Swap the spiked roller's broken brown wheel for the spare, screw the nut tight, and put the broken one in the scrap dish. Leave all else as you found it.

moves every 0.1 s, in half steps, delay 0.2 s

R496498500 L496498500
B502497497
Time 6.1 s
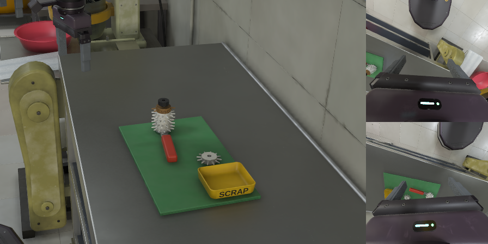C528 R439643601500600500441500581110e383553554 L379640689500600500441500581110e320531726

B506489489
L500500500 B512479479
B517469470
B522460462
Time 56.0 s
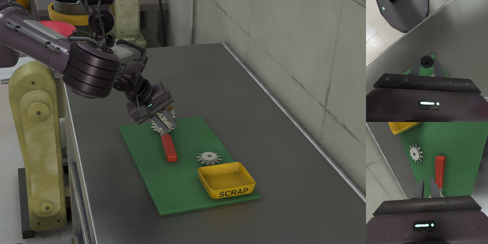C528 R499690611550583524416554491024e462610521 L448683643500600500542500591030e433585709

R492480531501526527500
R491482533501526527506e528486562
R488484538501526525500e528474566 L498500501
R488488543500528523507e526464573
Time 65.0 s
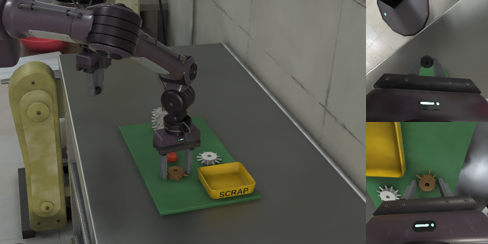C528 R503711583500600500409500458056e469597533 L445683643500600500543500590030e433585709

R507470508500496500503
R517478517500490500509
R532484531500480500500
R546486541500474500515
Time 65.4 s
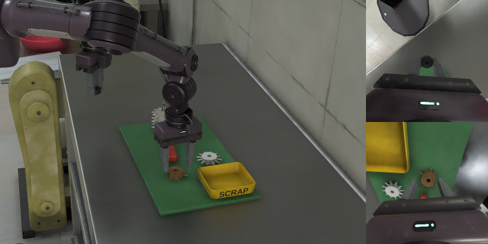C528 R505705585500600500411500454056e470594534 L445683643500600500543500590030e433585709

R553488547500470500500
R554488549499468498506e516514569
R550488544499470498500e510514571
R544488540500474500500
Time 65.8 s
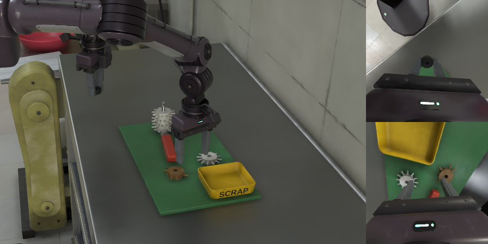C528 R517703594499600500423500436077e473595547 L445683643500600500543500590030e433585709

R534490530500480500500
R522494520501486497503
R510496509501492497500
R503496503500496500500
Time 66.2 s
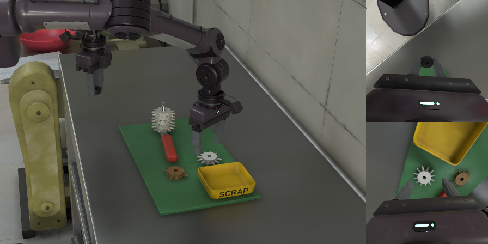C528 R525701601499600500435500424080e474596558 L445683643500600500543500590030e433585709

R501496502
hold
hold
hold
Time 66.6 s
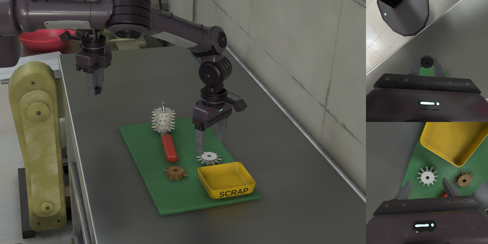C528 R526701602499600500436500423080e474596559 L445683643500600500543500590030e433585709

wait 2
R493518498
R491536499500498500500
R494540500e498544511
R497534499e498540511
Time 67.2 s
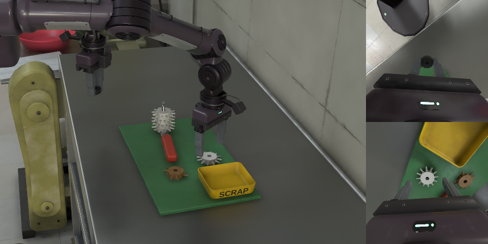C528 R525705602499600500437500423080e474598560 L445683643500600500543500590030e433585709

R497524497
R498510501
R497502499
R496500499
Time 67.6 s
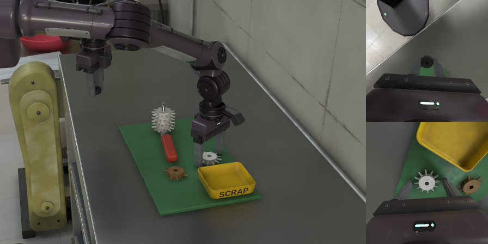C528 R525711602499600500437500423080e474604561 L445683643500600500543500590030e433585709

R497498499499500498460
R497498499500500500460
R497498499500500500460
hold
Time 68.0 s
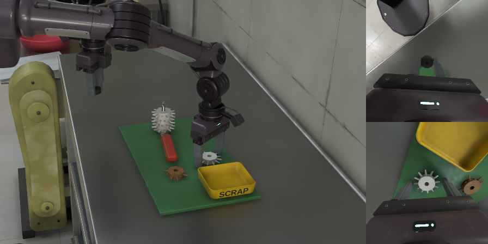C528 R525711602499600500437500423080e474604561 L445683643500600500543500590030e433585709

R498498501500500500460
R498496501500500500490
R496498499500500500490
R496498499500500500490
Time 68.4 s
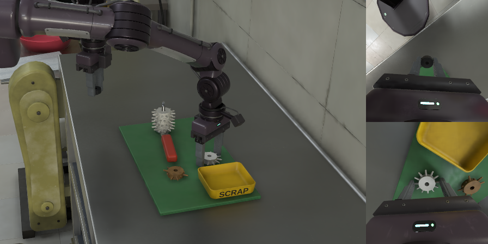C528 R525711602499600500437500423067e474604561 L445683643500600500543500590030e433585709

hold
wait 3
R498478501
R494454502
R483434512500494500500
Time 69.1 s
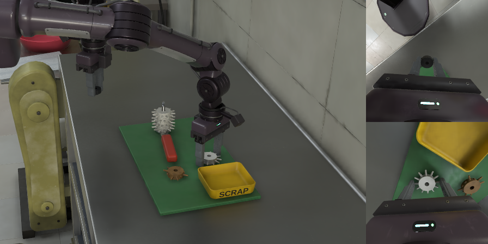C528 R525710602499600500437499422067e474603560 L445683643500600500543500590030e433585709

R471422525500486500500
R462418535500482500500
R453424542500480500500
R444442552500480500500
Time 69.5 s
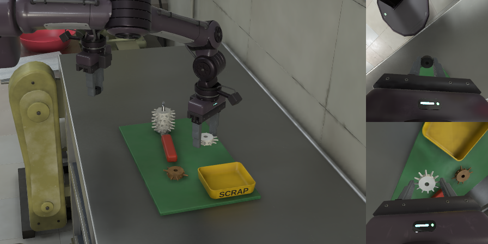C528 R518692608500600500445500416067e474593556 L445683643500600500543500590030e433585709

R436460563500480500500e497472529
R431480567498482501500
R429490570500484500500
R427496570501482502500
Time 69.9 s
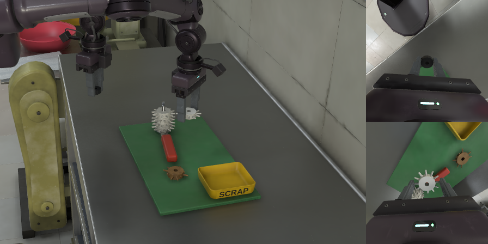C528 R507684620500600500457500410067e473586560 L445683643500600500543500590030e433585709

R427498569501482502500
R430500565500484500500
R436500559500484500500
R451498547500488500500
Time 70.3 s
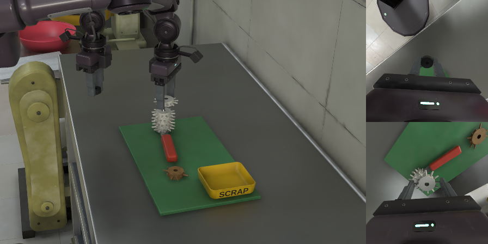C528 R490684637500600500470500405067e473586569 L445683643500600500543500590030e433585709

R466498531502492499500
R480498516
R489498506500498500500
R494498502
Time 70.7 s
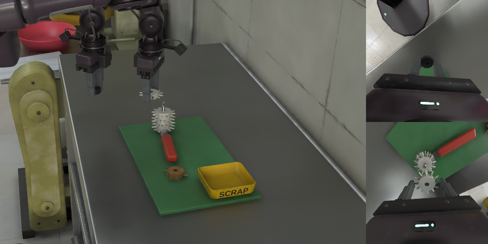C528 R483684643500600500475500403067e472587575 L445683644500600500543500590030e433585709

hold
hold
hold
hold
hold
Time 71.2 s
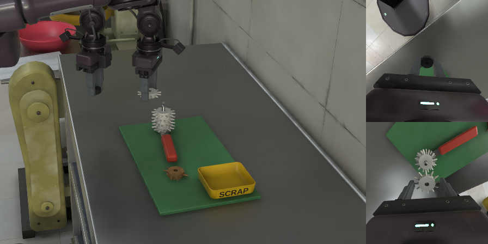C528 R483684644500600500476500403067e472587576 L445683643500600500543500590030e433585709

hold
hold
hold
R499498496
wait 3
R515500495
R533502490
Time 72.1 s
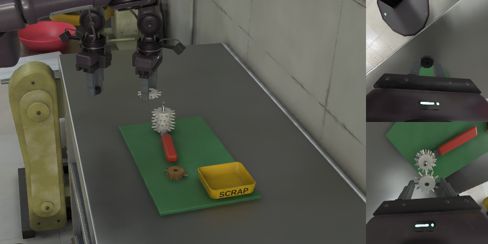C528 R483684643500600500476500403067e472587576 L445683643500600500543500590030e433585709

R540504486e499496503
R540504486e499496503
R526508491e501508502
R511516494
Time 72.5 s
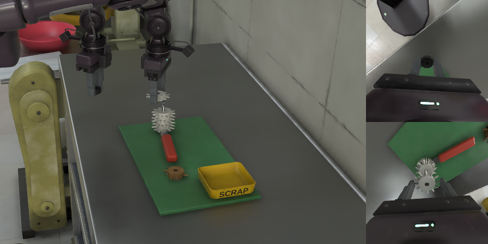C528 R491685641499600500476500403067e472586576 L445683643500600500543500590030e433585709

R503522497
R500524500
R497524499
R497522499
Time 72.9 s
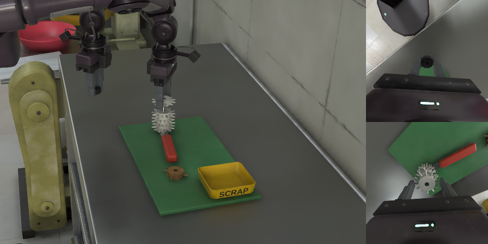C528 R493690641500600500476500403067e472590576 L445683643500600500543500590030e433585709

R499518496
R499510498
hold
hold
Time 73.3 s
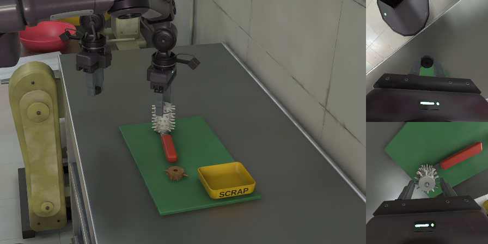C528 R493694641500600500476500403067e472592577 L445683643500600500543500590030e433585709

hold
R497498499500500500511
hold
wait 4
R497488499
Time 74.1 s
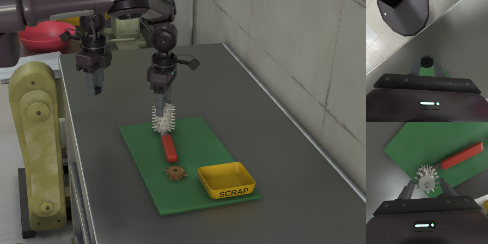C528 R493694641500600500476500403078e472592577 L445683643500600500543500590030e433585709

R497466499
R499456496
R499462492501498497500
R500474483504492492491
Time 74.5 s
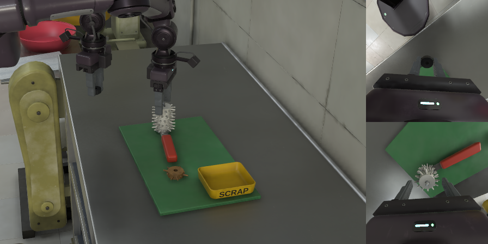C528 R493689641500600500476500403078e472589576 L445683643500600500543500590030e433585709

R504488471506486487500
R507498459508482480480
R508502450508480476500e502482435
R509500448508478474470
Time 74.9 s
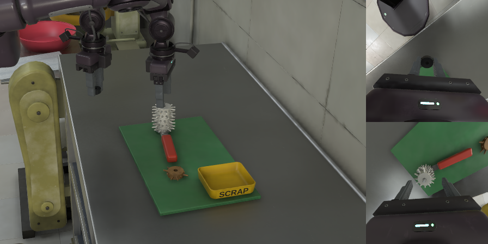C528 R494685636507600503483505401078e473585566 L445683643500600500543500590030e433585709

R508500450507476472500
R507504453506478470483
R507506455504478471500
R508508457504478471490 L510498499500498500500
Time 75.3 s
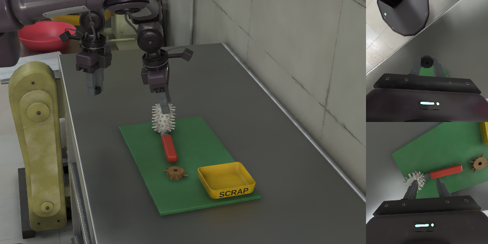C528 R497686625526596512503512401041e472582551 L445683643500600500543500590030e433585709

R508512457504478469500e491520439 L529500498500492500500
R509518459502480470489e488538430 L552500498500484500500
R509522459500480470500e485554427 L575500497499476498500
R507524461500480470493e480556426 L588502496499472498500
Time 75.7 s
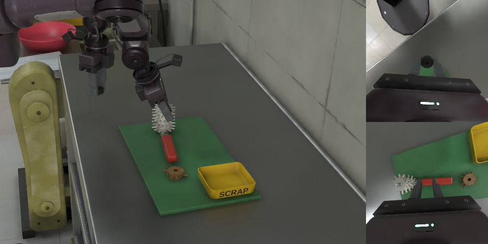C528 R499688616545587520522512403019e470586537 L450683643499600500539500592030e434585708

R506528462499482468500e475548435 L594502496500472500500
R503524467499486473493e479534452 L595500498500470500500
R502518476499490479500e482526468 L597500497499470498500
R502512487499492485500e491518482 L593500499499472498500
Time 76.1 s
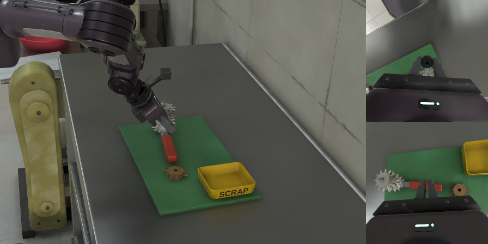C528 R500695607560576527537504407000e465596523 L470684642499600500519500598030e438587701

R500506494499496492500e493516487 L589502498501472497500
R499502498499498496500 L574500499501476497500
L552498498499484498500
L532500501499490498500
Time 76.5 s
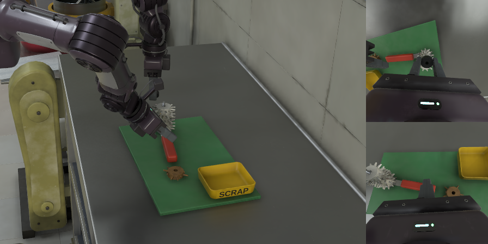C528 R501697604565570529541500409000e463599520 L491684641499600500497500600030e443589690

L515500501499494498500
L505498502
hold
L498498501
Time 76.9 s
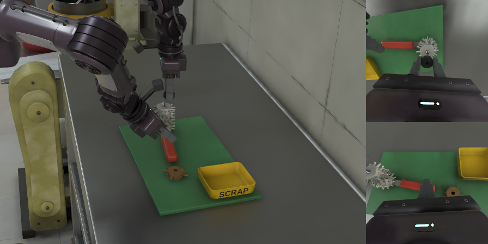C528 R501697604565570529542500409000e463599520 L497684641500600500490500600030e444590687

hold
hold
hold
hold
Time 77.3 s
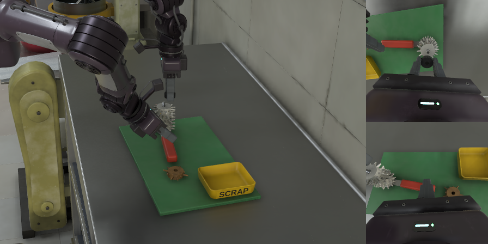C528 R501697604565570529542500409000e463599520 L498684641500600500490500600030e444590687

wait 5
R497498503 L497498503
hold
L497498503
hold
hold
R496516501e500520500
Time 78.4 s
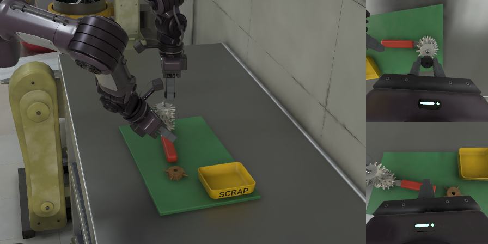C528 R501697604565570529542500409000e463599520 L498684641500600500490500600030e444590687

R496530501e497536499
R498532501e499534503
R500526500e499526504
R498520501e499522504
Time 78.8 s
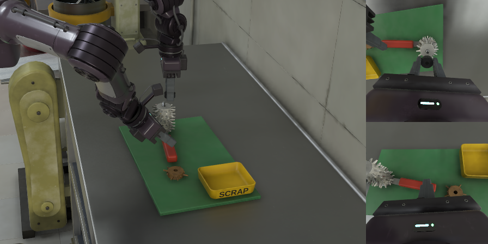C528 R501702604565570529542500409000e463604520 L498684641500600500490500600030e444590687

R496514501e498518501
R496512499e496514495
R497514497e498514501
R497516497e498514501
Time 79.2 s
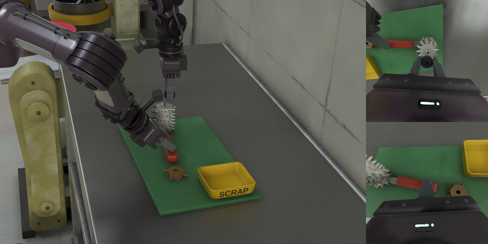C528 R501705605566569530541500409000e462608520 L497684641500600500490500600030e444590687

Re498512501
hold
hold
L485502501
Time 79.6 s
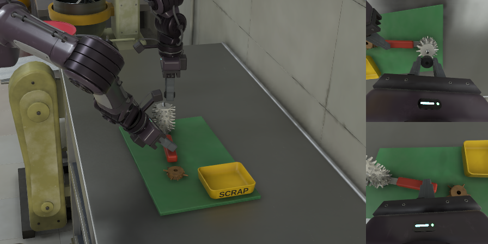C528 R501705605566569530541500409000e461609519 L497684641500600500490500600030e444591687

L475504501
L477508500
L485510501
L494512500
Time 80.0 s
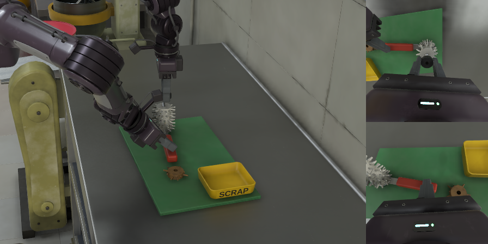C528 R501705605566569530541500409000e461609519 L494685641500600500490500600030e443591689

L498512501
L498510501
L496510501
hold
